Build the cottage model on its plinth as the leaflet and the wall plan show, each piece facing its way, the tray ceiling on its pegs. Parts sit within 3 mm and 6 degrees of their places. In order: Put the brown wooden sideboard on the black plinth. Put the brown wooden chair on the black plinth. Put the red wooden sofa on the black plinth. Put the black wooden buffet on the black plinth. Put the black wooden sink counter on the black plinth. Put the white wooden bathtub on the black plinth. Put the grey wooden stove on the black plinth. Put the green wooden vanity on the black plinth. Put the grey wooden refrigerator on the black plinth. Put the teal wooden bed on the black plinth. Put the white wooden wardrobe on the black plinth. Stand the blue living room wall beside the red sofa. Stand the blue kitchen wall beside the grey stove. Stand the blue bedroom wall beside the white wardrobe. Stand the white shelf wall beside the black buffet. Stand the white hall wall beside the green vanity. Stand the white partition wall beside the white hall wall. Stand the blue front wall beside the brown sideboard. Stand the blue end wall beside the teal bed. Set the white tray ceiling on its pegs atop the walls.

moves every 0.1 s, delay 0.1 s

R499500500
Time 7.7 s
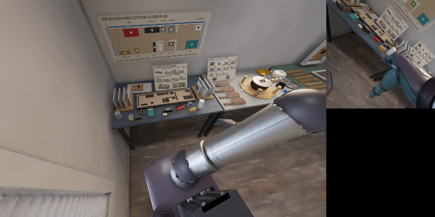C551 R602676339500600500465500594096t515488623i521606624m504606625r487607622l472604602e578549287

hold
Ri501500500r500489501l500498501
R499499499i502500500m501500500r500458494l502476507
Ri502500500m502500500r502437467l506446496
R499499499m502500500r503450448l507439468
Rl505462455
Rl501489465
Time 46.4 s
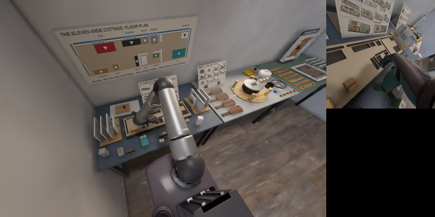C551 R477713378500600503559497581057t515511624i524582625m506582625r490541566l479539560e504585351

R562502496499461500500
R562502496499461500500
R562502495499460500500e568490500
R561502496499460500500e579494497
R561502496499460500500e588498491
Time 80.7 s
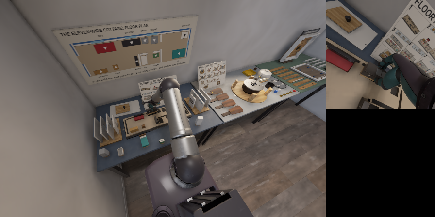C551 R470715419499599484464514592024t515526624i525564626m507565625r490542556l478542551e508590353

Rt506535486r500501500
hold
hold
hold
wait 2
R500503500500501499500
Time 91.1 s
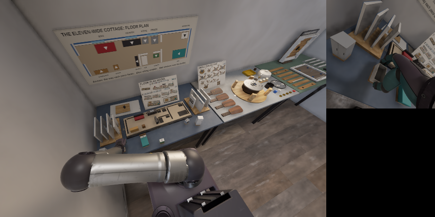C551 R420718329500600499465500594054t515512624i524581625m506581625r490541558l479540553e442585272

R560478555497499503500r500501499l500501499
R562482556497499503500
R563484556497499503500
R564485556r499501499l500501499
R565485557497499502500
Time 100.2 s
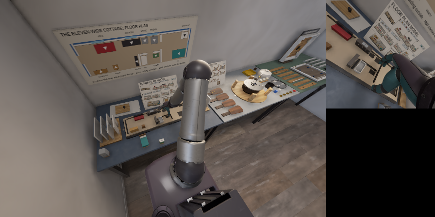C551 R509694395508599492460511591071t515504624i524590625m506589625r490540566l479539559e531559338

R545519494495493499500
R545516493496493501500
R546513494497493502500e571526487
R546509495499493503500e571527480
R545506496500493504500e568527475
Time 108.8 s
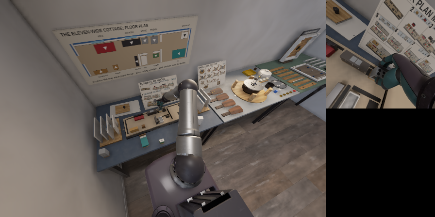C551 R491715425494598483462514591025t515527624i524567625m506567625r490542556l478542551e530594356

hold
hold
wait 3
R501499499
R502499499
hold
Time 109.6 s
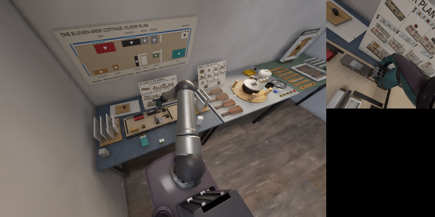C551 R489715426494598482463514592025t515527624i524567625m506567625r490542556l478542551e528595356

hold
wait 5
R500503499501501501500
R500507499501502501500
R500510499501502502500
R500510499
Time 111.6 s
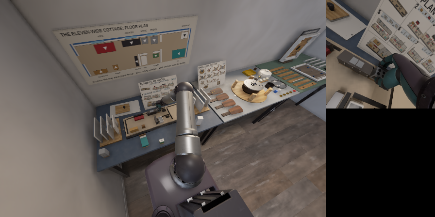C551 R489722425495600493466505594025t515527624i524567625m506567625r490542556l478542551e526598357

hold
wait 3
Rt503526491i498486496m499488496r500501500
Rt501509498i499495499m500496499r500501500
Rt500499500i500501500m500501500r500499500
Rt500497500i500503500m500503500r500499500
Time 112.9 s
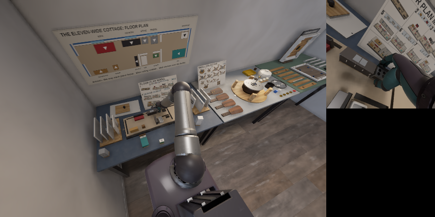C551 R488724424498600501465499594041t515519624i524575625m506575625r490541559l478540553e523598357

R500498499t500501500r500500504l500500502
R500497499r500500502
R500491499r500500502l500500502
R501484499
R501471498l501500502
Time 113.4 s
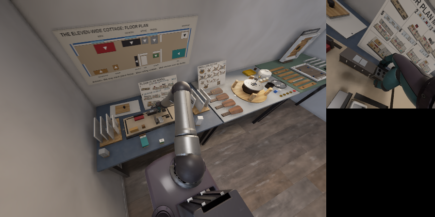C551 R488723424498600501466499594040t515519624i523574625m506575625r490540565l478540557e523596356

R501462495
R502462483
R503471468500501499500l500499501
R505484449
R506495434e503473488
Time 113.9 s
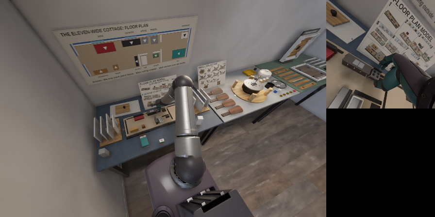C551 R489710419498600501466498594040t515519624i523574625m506574625r490540566l479539559e523582352

R508502423499501500500e506479490
R509506418499502499500e505484492
R509507416e502489495
R508508416
R509507416500501499500
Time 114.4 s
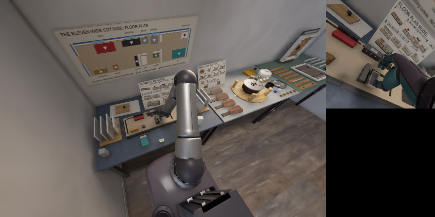C551 R491711389499600501468499595040t515519624i523574625m506574625r490540566l478539559e524575349

R509507416
R509507416499502499500
R508507419
R507506427
R506505439500501500500e495526511
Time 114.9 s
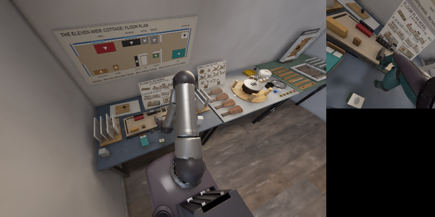C551 R494714360500600501470499595040t515519624i523574625m506574625r490540566l478539559e523578351

R505505455e497524510
R504506470e499521508
Re499513505
R501503492
hold
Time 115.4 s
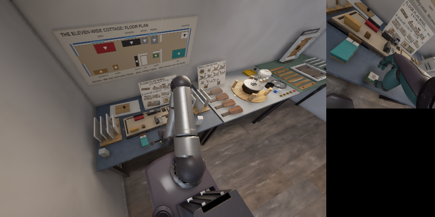C551 R496716342500600501470499596040t515519624i523574625m506574625r490540566l478539559e521588354

hold
hold
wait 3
R501507500t500503500i500498500m500499500
R502515500500499500500t500509499i500495499m500496499r500500498l501501499
R502524500t500504500i500498500m500498500r501500500l501500500
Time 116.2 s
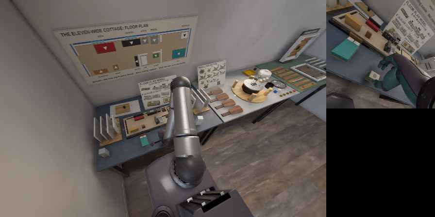C551 R496718342500600501470499596038t515521624i523573625m506574625r490540566l478539559e521590355

R502528499499499500500t500499500i500501500r500500501
R501526499m500501501l500500501
R501521499t500497500
R501514499
hold
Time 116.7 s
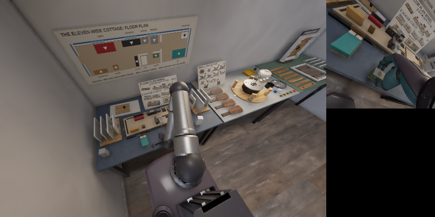C551 R496727342500600500469500595036t515521624i523573625m506573626r490540566l479539560e520600357

hold
hold
hold
Rt500505500i500495500m500494500
hold
Ri500495500m500494499
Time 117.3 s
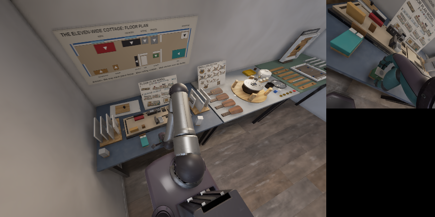C551 R496729342500600500469500595035t515522624i523572625m506572626r490540566l479539560e520601358

Rt500504500i500495500m500494499
Ri500495500m500495500
Rt500503500i500495500m500496500
Rt500499500i500495500m500501500
Rt500507498i500497499m500497498r500500499l500500499
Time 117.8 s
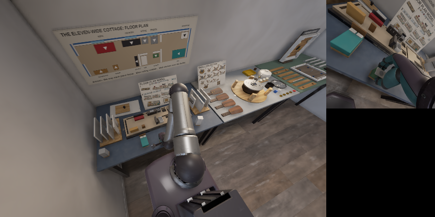C551 R496729342500600500469500595022t515527624i524564626m506563626r490540566l479539560e520601358

Rt502521494i499492497m500491496r500500497l500500498
Rt504533487i498487494m499485493l501500497
R501498499t504533486i497484494m499484493r500500497
R500493499t504533486i497483494m499483493r500500497l501501497
R501485501r500500497
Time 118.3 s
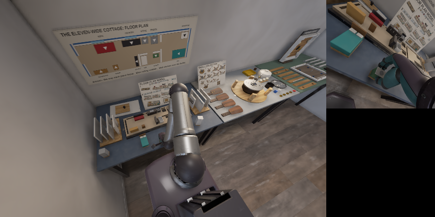C551 R496729342500600500469500595018t515530624i523563625m506563625r490540563l479539557e520601358

R503477510r500500497l500500498
R506470522499499501500r500500497l500500498
R509471541497499501500e524445483
R513473557496498502500r500501497l500501498e531445480
R516477569495498502500e533452479
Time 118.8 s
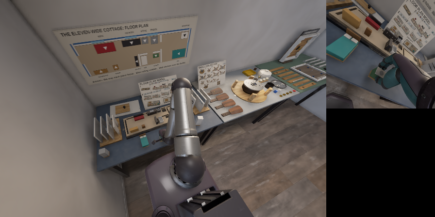C551 R497721348499600499469501595018t515530624i523563625m506562625r490540559l479540554e524588355

R519478575495498502500e533462480
R520479577494498502500r500501499l500501499e534472482
R520479577495498502500e535484486
R520480577495498502500e537494490
R519482576495498502500t503532486r499501499e537505494
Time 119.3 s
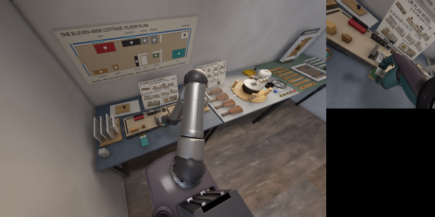C551 R503712376497600491466507594018t515530624i523563625m506562625r490542557l478542552e536574347

R519488573495499502500e535515499
R517496567495499501500e531527505
R515510553e524535509
R511520538498499501500e516539512
R506524522e508534511
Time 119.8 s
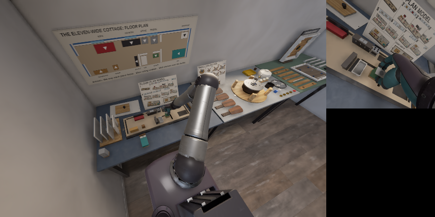C551 R510709403495599484464513592018t515530624i523563625m506562625r490542556l478542551e549580347

R502520511e504525508
R500513504500500500500e502515505
R500506500e501507502
Re500503501
hold
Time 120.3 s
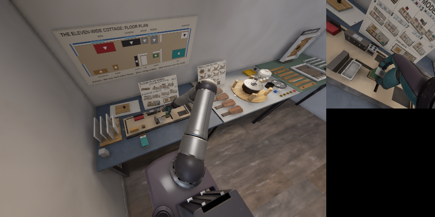C551 R512717409494598483463514592018t515530624i523563625m506562625r490542556l478542551e552589350

hold
hold
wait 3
R500503499501500500500
R499507499502499500500
R499510498
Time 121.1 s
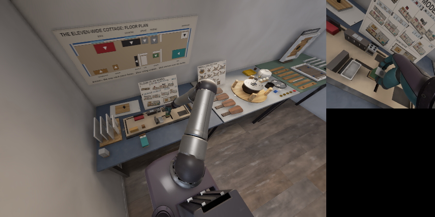C551 R512717409494598483463514592018t515530624i523563625m506562625r490542556l478542551e552589350

R498510499502499499500
R499508499
R499506499
R500504501
R501502502501500500500
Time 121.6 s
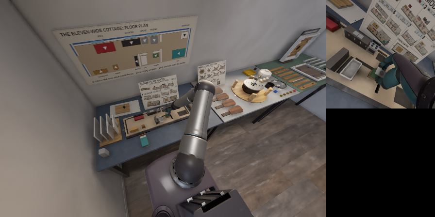C551 R511720409495599485462512592018t515530624i523563625m506562625r490542556l478542551e551592351

R501503500503500499500
R499504497506500498500
R497507492512500496500
R496507490516501495500e468494507
R497507491514501495500
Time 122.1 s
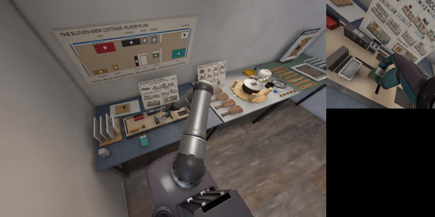C551 R511722409497599490463508592018t515530624i523563625m506562625r490542556l478542551e548592352

R499505494
hold
R501502498t503531487m499483491r500501500
hold
hold
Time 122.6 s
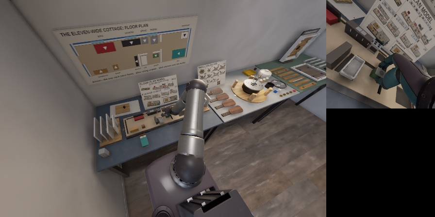C551 R511725408502600502464498593018t515530624i523563625m506562625r490543556l478542551e541592354

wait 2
Rt501517495i499491497m500491496
R500499499t500499500i500499500m500499500
Rt500498500i500502500m500502500
Rt500497500i500504500m500504500
Rt500491500i500511500m500511500r500499502l500499501
Rt500485500i500516500m500517500r500500504l500498504
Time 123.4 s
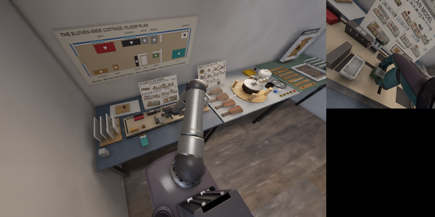C551 R511725408502600502463498593023t515527624i523565625m506565625r490543556l478542551e541592354

Rt500488500i500512500m500512500r500498506l500499503
Rt500494500i501506500r500499503l501498503
Rm501501500r500500502l501498503
Rr500500502l501499503
hold
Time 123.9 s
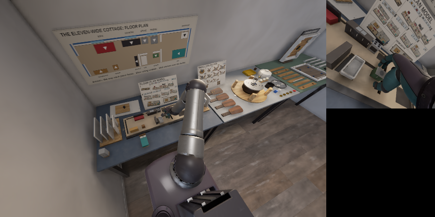C551 R511725408502600502464498593052t515513624i524580626m506580625r490541562l478539556e541592354

Rr500500502l500500502
R500495499r500500502
R500488499l500500501
R498478498r500499501
R495467495r500499501
R485465488l501501501
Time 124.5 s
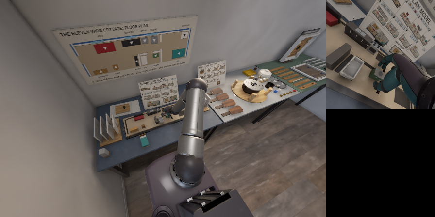C551 R511722408502600502464498593052t515513624i524580626m507580625r490541565l478538559e541589353

R470470477
R454480466
R442488458499501500500
R435493453
R433495451
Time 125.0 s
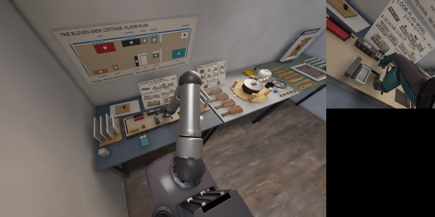C551 R498712399501600502464498593052t515513624i524580626m507580625r490540566l479539560e527577350

R432495449500501500500
R431496449
R431496449500501500500
R431496449
R432496449499501500500e435496464
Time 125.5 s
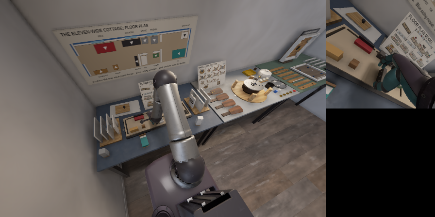C551 R471710380501600502465499594052t515513624i524580626m507580625r490540566l479539560e498573343

R432496449e439497460
R431496449e442498456
R431495449e444499452
R431495449500501500500e447500449
R432495449
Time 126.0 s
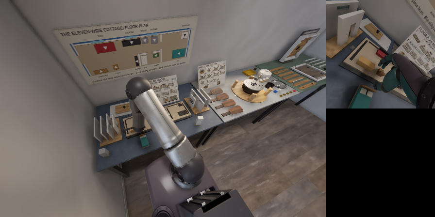C551 R441708359501600501466499594052t515513624i524580626m507580625r490540566l479539560e470571324

R432496449
R432496449499501501500
R431496449
R431496449
R432496449
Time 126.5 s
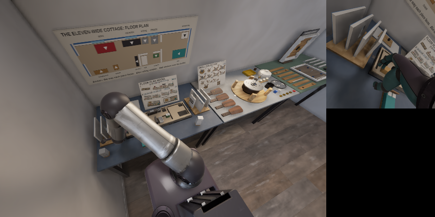C551 R416707342500600501467499594052t515513624i524580626m507580625r490540566l479539560e458573309

R433496449500501500500
R438496453
R446496458
R458498467499501500500
R471500477
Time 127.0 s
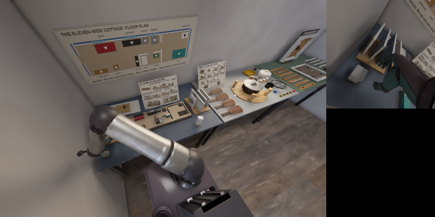C551 R388706322501600501468500595052t515513624i524580626m507580625r490540566l479539560e449582299

R483501486
hold
R497500496500500501500
hold
hold
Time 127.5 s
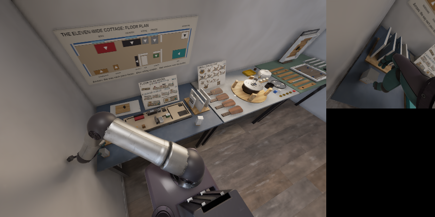C551 R382706317501600500469500595052t515513624i524580626m507580625r490540566l479539560e447584298

hold
hold
R502499500
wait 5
R502499500
hold
hold
R502506500
R502514500
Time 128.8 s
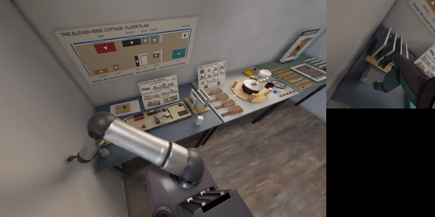C551 R382707318500600500469500595052t515513624i524580626m507580625r490540566l479539560e447584298

R502524500
R502528500
R502526500
R502521500
R501513500
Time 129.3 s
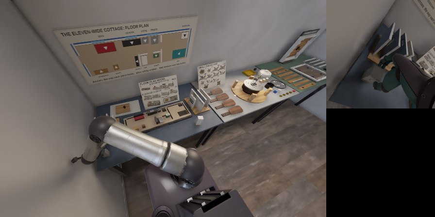C551 R382716318500600500469500595052t515513624i524580626m507580625r490540566l479539560e445591298

hold
hold
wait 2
Rt500505500i500495500m500495500
hold
Rt500505500i500495500m500495500
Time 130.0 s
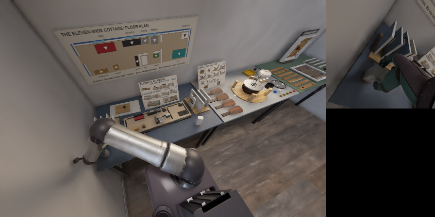C551 R382718318500600500469500595050t515514624i524579626m507579625r490540566l479539560e444594298

Rt500504500i500494500m500495500
Rt500504500i500494500m500495500
Rt500504500i500494500m500495500
Rt501500500i500499500m500495500
R502499499t501506499i499496499m500498499l500500499
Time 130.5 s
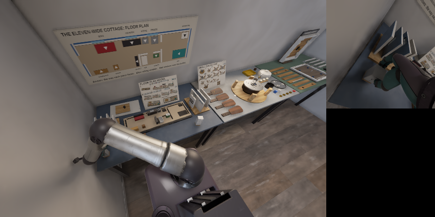C551 R382718318500600500469500595036t515520624i524571626m507571625r490540566l479539560e444594298

Rt502520495i499490497m499492497r500500498l500500498
Rt502533490i498484496m499487495r500500497l500500497
R501495500t503535488i498483495m499485494r500500497
R501487500t503535488i498481495m499484494r500500497l501500497
R504473503i498481494m499483494r500500497
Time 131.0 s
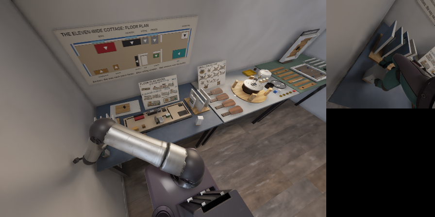C551 R382718318500600500469500595032t515522624i524569625m506570625r490540563l479539557e444593298

R510458507r500500497l501501498e514464504
R521448518499499501500r500500497l500500498e523451510
R534446530
R547454543498499501500r500501497l500500498
R556466551
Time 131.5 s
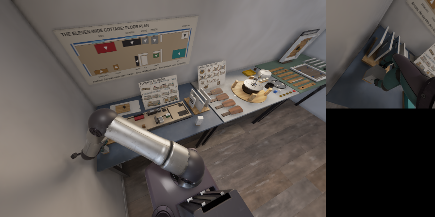C551 R387703322499600499468500595032t514522624i524569625m506569625r490540559l479540554e450579300

R561478556498499500500
R564486558498499500500r500501499l500501499
R566490559497500501500
R566492559497500501500
R566493559r499501499l500501499
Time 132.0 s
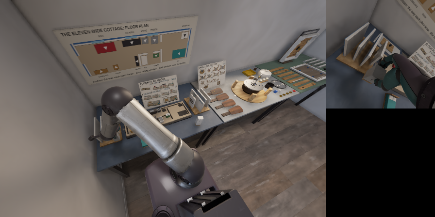C551 R409694344498600497467502594032t514522624i524569625m506569625r490542557l478541552e465565310

R566494560498499501500
R566494559498499501500
R567495559497499501500
R567494559
R567494560498500501500
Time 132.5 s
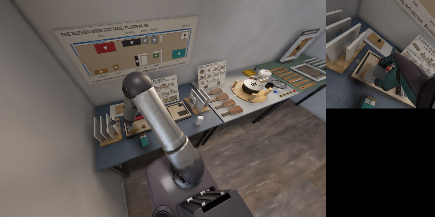C551 R435692367497600494466505594032t514522624i524569625m506569625r490542556l478542551e480560323

R566493560498500501500
R566494560498500501500
R566494560498499501500
R566494560498499501500
R566494560498499501500
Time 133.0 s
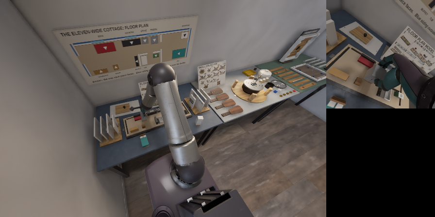C551 R460690391496599490466508594032t514522624i524569625m506569625r490542556l478542551e500560335

R566494560
R566496559498500501500e532518519
R566499560498500501500e528524521
R563508557498499501500e526532524
R559519554
